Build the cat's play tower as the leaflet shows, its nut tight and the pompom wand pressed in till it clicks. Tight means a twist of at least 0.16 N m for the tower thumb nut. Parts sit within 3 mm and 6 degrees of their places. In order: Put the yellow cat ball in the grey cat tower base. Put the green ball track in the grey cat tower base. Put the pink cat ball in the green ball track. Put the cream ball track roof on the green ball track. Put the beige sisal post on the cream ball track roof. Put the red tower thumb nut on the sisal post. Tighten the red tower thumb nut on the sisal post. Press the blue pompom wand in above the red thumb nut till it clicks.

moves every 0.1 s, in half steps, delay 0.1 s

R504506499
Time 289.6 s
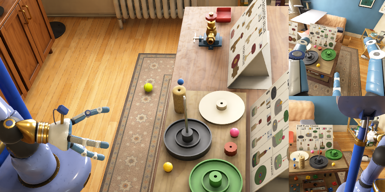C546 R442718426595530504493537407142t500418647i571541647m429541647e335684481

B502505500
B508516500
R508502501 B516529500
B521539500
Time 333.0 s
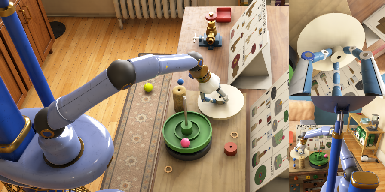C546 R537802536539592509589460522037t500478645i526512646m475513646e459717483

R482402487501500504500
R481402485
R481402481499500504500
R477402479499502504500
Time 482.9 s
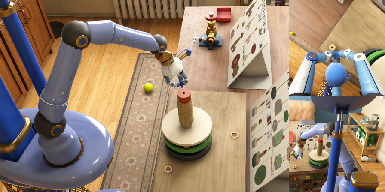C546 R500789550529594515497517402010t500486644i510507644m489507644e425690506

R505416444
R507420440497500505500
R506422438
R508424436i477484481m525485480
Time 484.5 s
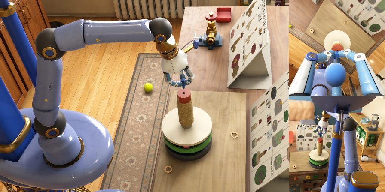C546 R502740498522597512497513401010t500486644i510506644m489506644e413680485

hold
hold
hold
R504504497
R504506497502500500500
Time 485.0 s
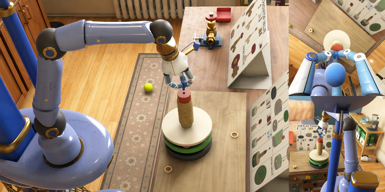C546 R502741497522597511496512401010t500486644i510506644m489506644e413680485

R502508498
R502510498504500499500
R502512498
R502512498502500500500
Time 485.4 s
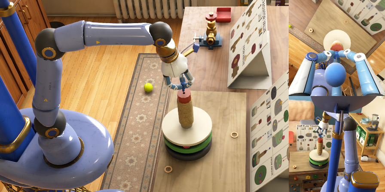C546 R501742497523597513496514401010t500486644i510506644m489506644e412680484

R504512499i478483481
R504512499
R504512499
R504512499
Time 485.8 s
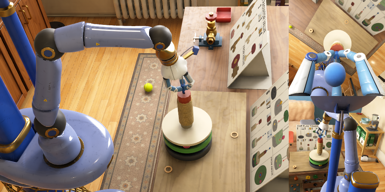C546 R501744497523596514497515401010t500486644i511506644m489506644e412680484

R504514499
R504512499t500520488i477485482m524486481
hold
hold
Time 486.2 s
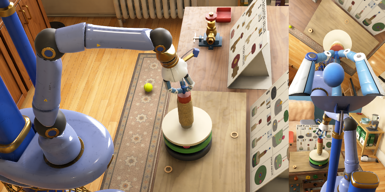C546 R501747497523596514497515401010t500486644i511505644m490506644e412680484

hold
R504508499
R504512497
R504512497
R502510500
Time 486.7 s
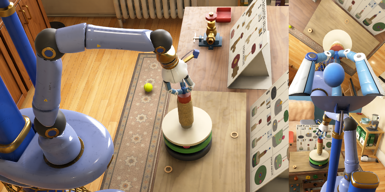C546 R501748497523596514497515401010t500486644i511505644m489506644e412680484

R504514499
R504516499
R504518499m523485482
R504518499
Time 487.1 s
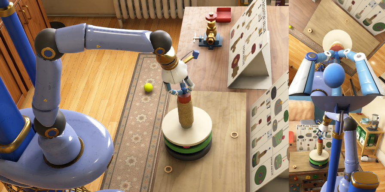C546 R501748497524596514497515401010t500486644i511505644m490506644e412680484

Ri475487481m524486481
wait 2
R504512499
R504508499498500502500
R502504500
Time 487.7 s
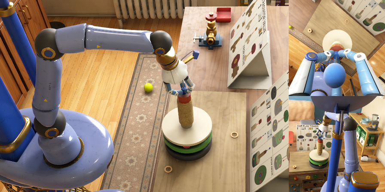C546 R501748497523596514497515401010t500486644i511505644m490506644e412680484

R502500500
hold
R502500500
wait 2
R502498500
R502494500
R502492500
R502490500
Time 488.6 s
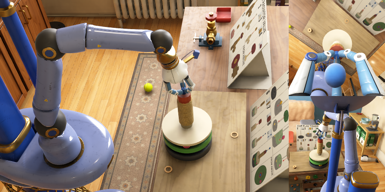C546 R501748497523597513496514401010t500486644i511506644m490506644e413680484

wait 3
R500492498502500498500
R500496498
R500500498
R502502500
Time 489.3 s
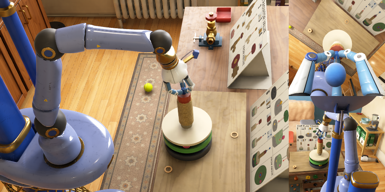C546 R501748497524596514497515401010t500486644i511506644m489506644e412680484

R500504500
R500508500
hold
R502508500
hold
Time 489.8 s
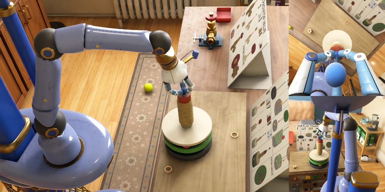C546 R501748497524596514497515401010t500486644i511506644m490506644e412680484

hold
R502512500
R502514500498500502500t500519489i476485481m525486480
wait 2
R502516500
R502518500
R502518500499500504500
hold
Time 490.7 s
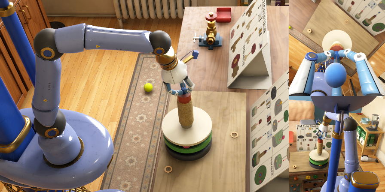C546 R501748497524596513497515401010t500486644i511505644m490506644e412680484

hold
R502520500
R502522500
R502522500501498504500i475487482m523486482
hold
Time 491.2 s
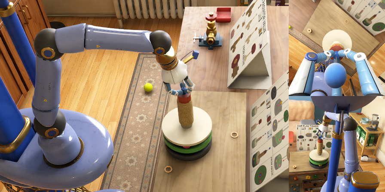C546 R501749497524596513496514401010t500486644i511505644m490506643e412680484

hold
R502524500498500502500
R502526500
hold
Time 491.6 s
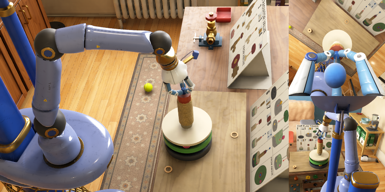C546 R501749497524596514497515401010t500486644i511505644m490506643e412680484

hold
R502528500499500504500
R502530500
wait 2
R502522502499500506500
R502514502
R502510500
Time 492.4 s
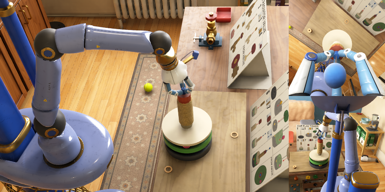C546 R501749497523596513496515401010t500485644i511505644m490506643e413680484

R502506500
R502506500
hold
hold
R500494500
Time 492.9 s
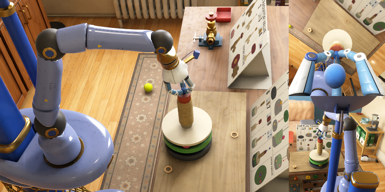C546 R501748497522597513496514401010t500486644i511506644m490506644e413680484

R500486500500500500500
R502482500i475486481m525486481
R500482500
R502492498500500500500
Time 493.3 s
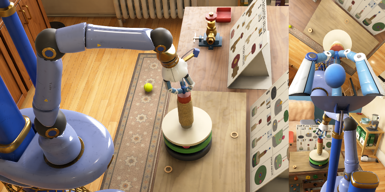C546 R501746497523597513497514401010t500486644i511506644m490506644e412680484

R504504499
hold
hold
R506514499
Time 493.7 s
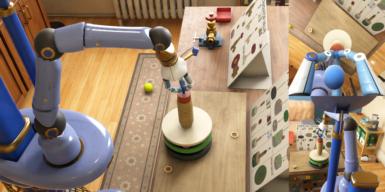C546 R501745497523596513497514401010t500486644i511506644m490506644e412680484

R506524499500500500500
R504522499
R504516499
R504516499m523486481
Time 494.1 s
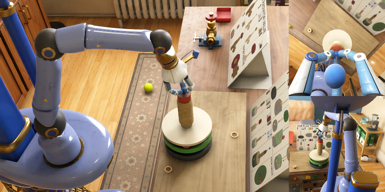C546 R501748497523596513497514401010t500486644i511506644m490506644e412680484

R504518499
R504518499
R504518499
R504520499500500502500
hold
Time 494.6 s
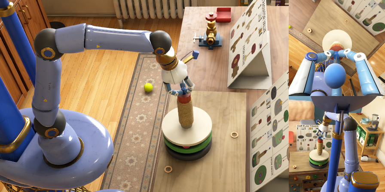C546 R501749497524596513497515401010t500486644i511505644m490506643e412680484

hold
R504514501
R504508501
R504504501
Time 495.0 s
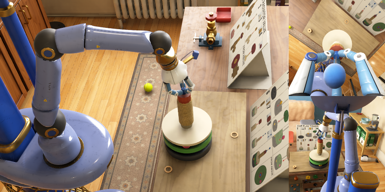C546 R501749497524596514497515401010t500485644i511505644m490506643e412680484

R504500501
hold
R504500499
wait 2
R502504500t500510495i487492492m513492492
R502506500t500499500i499500500m501500500
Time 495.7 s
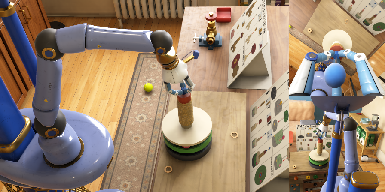C546 R501748497523596513497515401010t500486644i511506644m490506644e413680484

R504502499i500501500m499500500
R504494501t500499500i501501500m499501500
R504486501t500499500m498501500
R504476499t500498499i501500499m498501499
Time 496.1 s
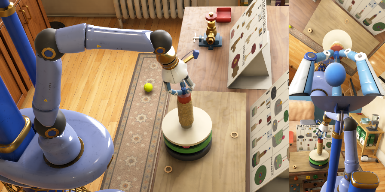C546 R501748497523596513497515401015t500483645i513507645m488507645e412680484

R504464499t500490501i510505501m490505501
R504450499t500484502i515509502m485509502
R504438499t500480502i519511502m482511502
R504432499i514508501m486508501
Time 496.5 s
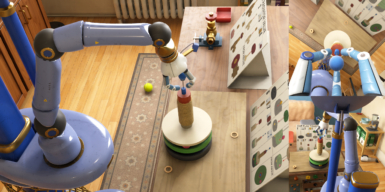C546 R501739497523596513497514401033t500474646i521511646m479512646e412680484

R498436498502504498500i508505500
R487444496503510493500
R471458494504520489500t500499500
R456476493506526485500i501501500
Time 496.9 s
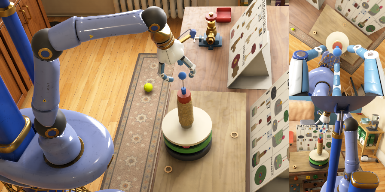C546 R499725497526596513494516401063t500460647i534519646m466520647e409679483

R452484493505526483500
R454486493505526483500
R461488494506524487500
R467490495504520489500
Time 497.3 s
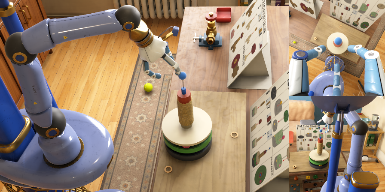C546 R489720495541591511476522405064t500460647i535520646m465520647e390676478

R477492496503516491500
R483494497503512493500e433508474
hold
hold
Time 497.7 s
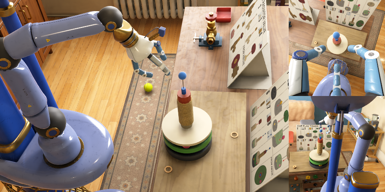C546 R483718494549587508466527410064t500460647i535520646m465520647e379676474

R504504499
hold
R504506497t500503500i498499500m502499500
R504526487506500499500t500508500i493496500m507496500
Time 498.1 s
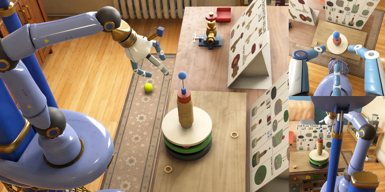C546 R483718494549587508466527410064t500460647i535520646m465520647e379676474

R502550477510502496500t500512500i490494500m510494500
R501570467514502496500t500512500i490494500m510494500
R502582463515502496500t500512500i490494500m510494500
R504592459519504495500t500512500i490494500m510494500
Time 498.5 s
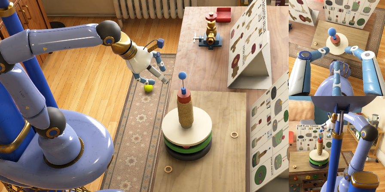C546 R483725491551585511466532412047t500469647i528516646m473516647e376677472

R503594457522504497500t500505500i490494500m510495500e456510466
R503598455522502499500t500505500i496498500m505497500
R505604453524502498500t500501500i498499500
R507604454524502500500t500508497i492496496m508495496
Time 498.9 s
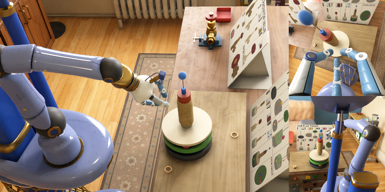C546 R483747481554581524465547419020t500481647i516509647m485509647e377677468

R507606456521502503500t500502500i498499500m502499500e510506464
R508600460516502501500t500505498i494496497m506496497e516506463
R512584464520504499500t500510495i488493493m513493493e502516425
R512574472516500499500t500498501i502501501m498501501
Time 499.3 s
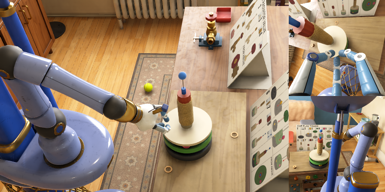C546 R483767473554576535464559428011t500486646i512507645m489506645e387677465

R510582458514500502500
R512590460517500503500t500494503i506504504
R512592476521498503500
R512590474521502505500
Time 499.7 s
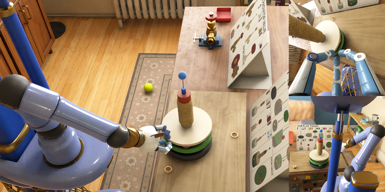C546 R483784467553572545463567436013t500485646i513507646m488507646e393687438

R515586481519502507500
R519578491517500505500
R518564497515500506500
R516548499511500504500
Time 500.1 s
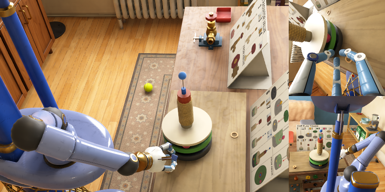C546 R485803465550566556461575447015t500484647i513508647m487507646e402705417

R512530502505500503500
hold
hold
hold
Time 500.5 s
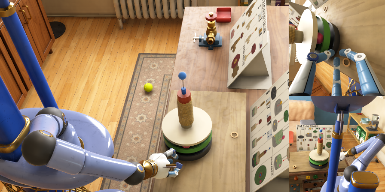C546 R487809465548564559459577451015t500484647i513508647m487507646e406712413

hold
R504502497
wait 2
R517478495500494500500
R531452493500488500500
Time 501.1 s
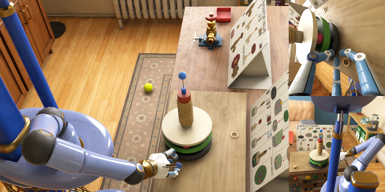C546 R487809465548565559459576450015t500484647i513508647m487507646e406711413

R544434497500484498500
R553424500500480498500
R560418507500478498500
R564416518502476498500
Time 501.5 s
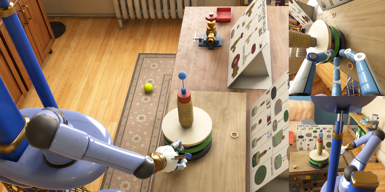C546 R494795465542565564465576445015t500484647i513508647m487507646e411703421

R564418530502476498500
R563422539502476498500e511478531
R561426551502476498500e511488520
R554434560502478498500e511492517
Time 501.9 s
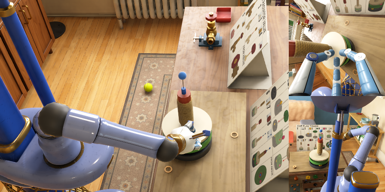C546 R507777471530565570476576440015t500484647i513508647m487507646e420702428

R541448564502480498500e508486523
R526462563502482498500e500478526
R512478553502486498500e489474522
R504490540502490498500e480472517
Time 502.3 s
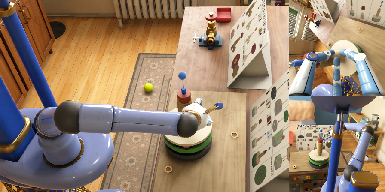C546 R514766485519565574487576437015t500484647i513508647m487507646e429704431

R503498520e474472512
R505500505502498500500
hold
hold
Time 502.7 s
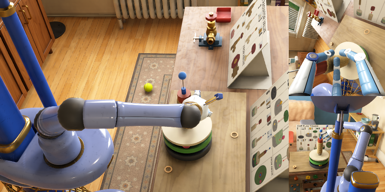C546 R514765491516564575490576436015t500484647i513508647m487507646e430704433

hold
R504500497
R502500500
R502500502
hold
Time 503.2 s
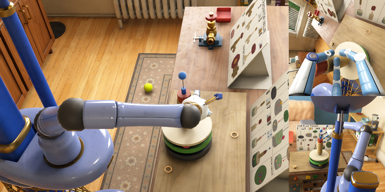C546 R513764491516564575490577437015t500484647i513508647m487507646e430704433

R504500499
R502500500
R502500500
hold
